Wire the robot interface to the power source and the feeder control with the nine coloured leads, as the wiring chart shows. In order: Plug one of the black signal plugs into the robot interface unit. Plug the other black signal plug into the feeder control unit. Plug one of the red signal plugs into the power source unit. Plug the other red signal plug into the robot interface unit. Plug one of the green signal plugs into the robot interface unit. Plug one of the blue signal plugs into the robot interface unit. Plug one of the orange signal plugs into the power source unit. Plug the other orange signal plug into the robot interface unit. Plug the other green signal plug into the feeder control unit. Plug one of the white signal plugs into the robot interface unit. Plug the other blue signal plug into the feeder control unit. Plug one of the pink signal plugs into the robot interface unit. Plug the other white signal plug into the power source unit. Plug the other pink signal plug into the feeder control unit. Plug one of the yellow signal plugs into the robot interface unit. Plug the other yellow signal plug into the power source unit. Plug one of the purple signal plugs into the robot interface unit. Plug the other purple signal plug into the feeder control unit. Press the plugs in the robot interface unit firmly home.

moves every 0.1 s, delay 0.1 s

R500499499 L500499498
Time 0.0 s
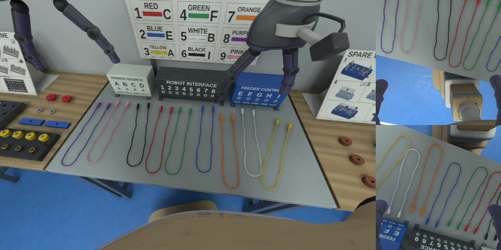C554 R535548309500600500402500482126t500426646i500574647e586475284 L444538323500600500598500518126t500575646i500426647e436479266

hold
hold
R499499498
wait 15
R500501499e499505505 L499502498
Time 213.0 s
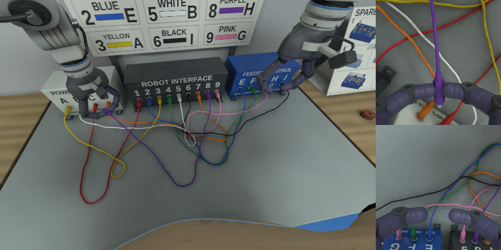C554 R557560323499600500402499482023t500480630i500519631e599484288 L440584326499600500437499423006t500512630i500489631e412500280

Lt500489493i500517489
Lt500488492i500518488
hold
Li500519487
L498499498t500487491i500520486
hold
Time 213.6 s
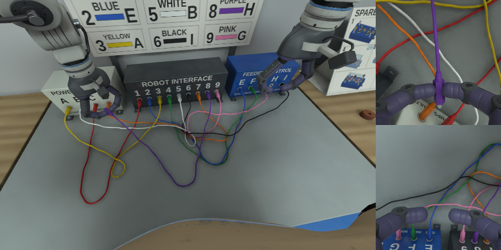C554 R557560323499600500402499482023t500480630i500519631e600484288 L440584327500600500437500422006t500512630i500489631e412500280

Lt500486490i500521485
hold
Lt500485490i500522484
Lt500485489i500523483 B500499498
B500494490
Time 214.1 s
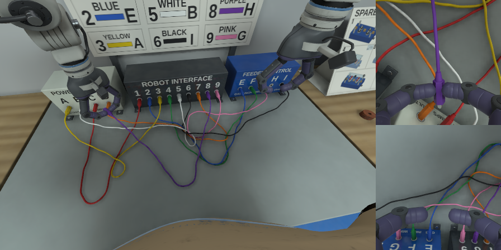C554 R557560323499600500402499482023t500480630i500519631e600484288 L440584326500600500437500422006t500512630i500489631e412500280

Lt500484489i500524482 B499484476
B497473460
Lt500483488i500525481 B496464445
Lt500483487i500526480 B496458436
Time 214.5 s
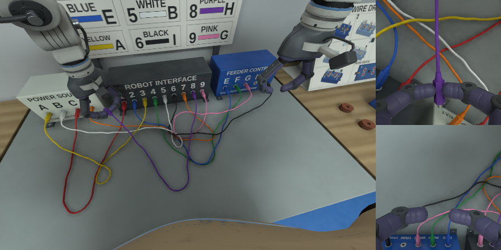C554 R557560323500600500402500482023t500480630i500519631e598484289 L440584326500600500437500422006t500512630i500489631e410500278

B495455431
Lt500482486i500527478 B495455431
B496461440
B497467451
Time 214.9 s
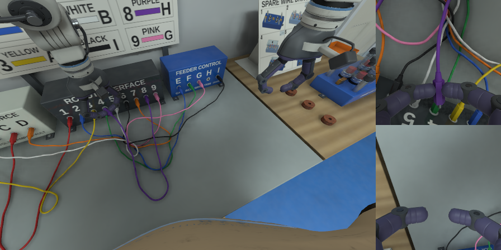C554 R557560323499600500402499482023t500480630i500519631e596484289 L439584326500600500437500422006t500512630i500489631e408500277

B498477465
B499489483
B501492488
B504486478
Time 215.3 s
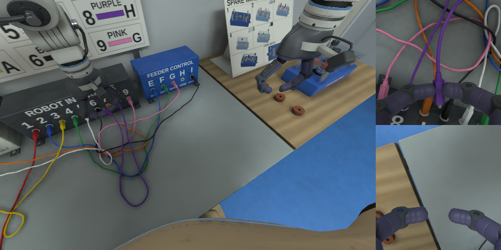C554 R556560323499600500402499482023t500480630i500519631e598484288 L439584326500600500437500422006t500512630i500489631e410500280

B507476461
B509466446
B510460438
B511457431
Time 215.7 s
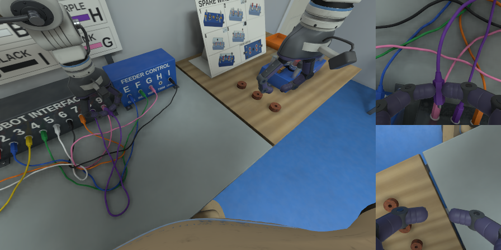C554 R557560323500600500402499482023t500480630i500519631e597484289 L440584327500600500437500422006t500512630i500489631e410500277

B511458432
B510460437
B508467448
B506477463
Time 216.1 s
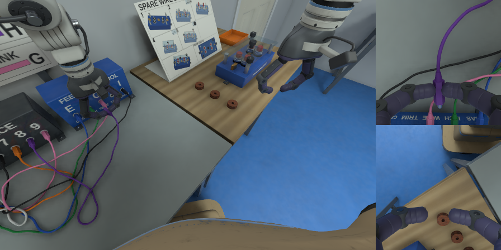C554 R557560323499600500402499482023t500480630i500519631e596484288 L439584326500600500437500422006t500512630i500489631e409500277

B504488480
hold
hold
hold
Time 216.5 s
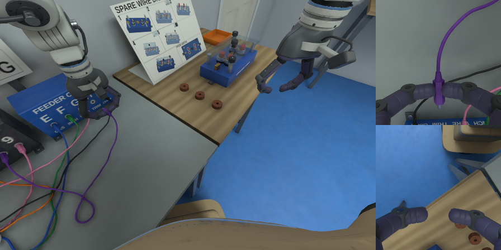C554 R556560323499600500402499482023t500480630i500519631e599484288 L439584326500600500437500422006t500512630i500489631e411500280

hold
hold
hold
hold
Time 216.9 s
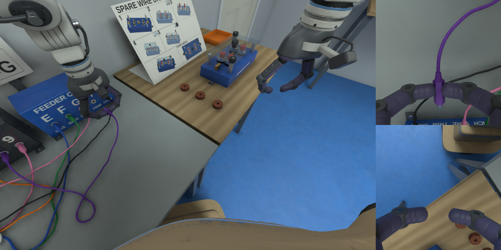C554 R557560323499600500402499482023t500480630i500519631e599484288 L440584326500600500437500422006t500512630i500489631e412500280

L488505509
L477512520
L469517526
L466517527
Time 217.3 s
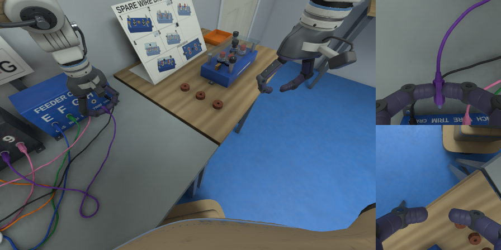C554 R557560323499600500402499482023t500480630i500519631e600484288 L434588332500600500437500422005t500512630i500489631e412502282

L471512522
L479507516
L490503507
hold
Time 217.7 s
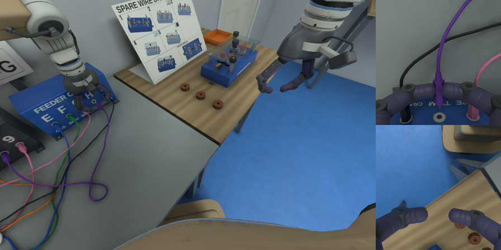C554 R557560323499600500402499482023t500480630i500519631e600484287 L423593341500600500437500422005t500512630i500489631e415509286

L499499499
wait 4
L500499498
hold
hold
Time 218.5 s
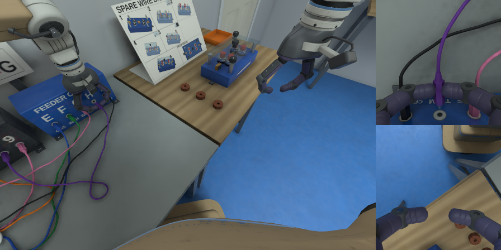C554 R557560323499600500402499482023t500480630i500519631e600484288 L423593341500600500437500422005t500512630i500489631e415510286

L497500501
L494500504
L493499504
L494498503
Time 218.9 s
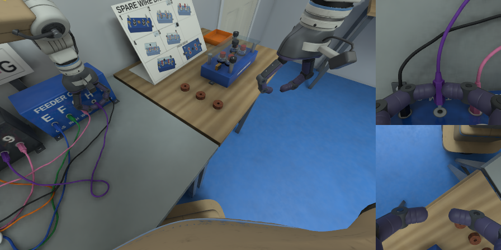C554 R557560323499600500402499482023t500480630i500519631e600484288 L421593343500600500437500422005t500512630i500489631e416511287

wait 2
L499499499
hold
L498499499
L496499501
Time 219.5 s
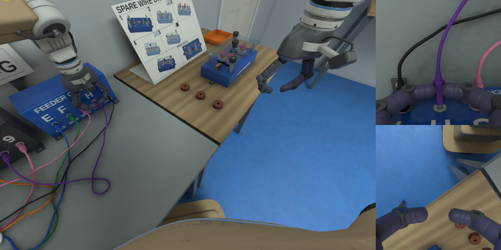C554 R557560323499600500402499482023t500480630i500519631e600484288 L420593343500600500437500422005t500512630i500490631e417512287

L494499503
L493499504
L493499504
L493499503
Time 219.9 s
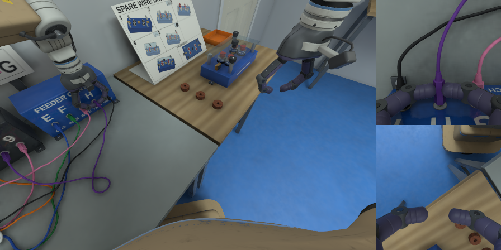C554 R557560323499600500402499482023t500480630i500519631e599484288 L419593345500600500437500422005t500512630i500490630e418513288

hold
hold
hold
L498499499t500490494i500515491
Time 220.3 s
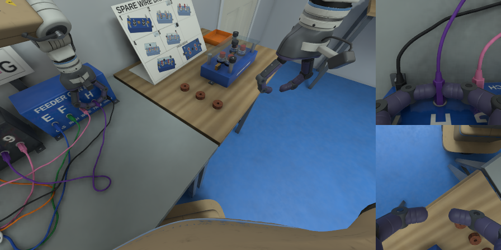C554 R557560323499600500402499482023t500480630i500519631e599484288 L418593345500600500437500422005t500512630i500490630e419513289

L499499498t500499500i500501500
Lt500502500i500498500
L500497498t500504500i500496500
L503488495t500506500i500494500
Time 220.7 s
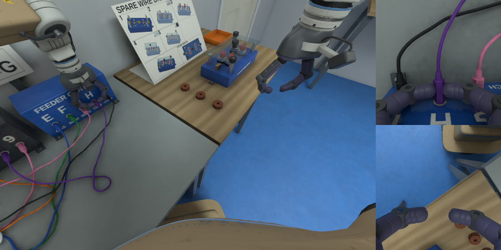C554 R557560323499600500402499482023t500480630i500519631e599484288 L418593345500600500437500422008t500513630i500489631e419513288

L507478490500503499500i500494500
L511478480500508499500t500502500
L513482471500513500500t500499500i500499500
L512490465499515500500
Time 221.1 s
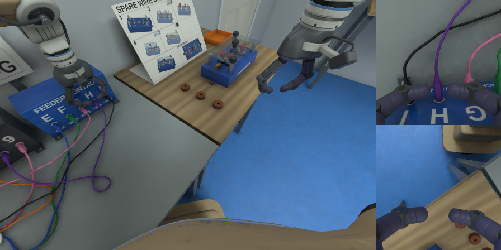C554 R557560323499600500402499482023t500480630i500519631e600484287 L422586340500600501431501427019t500518630i500483631e416507285

L509496461499515500500
L507499460499515500500
L507499461499515499500
L507499464499512499500
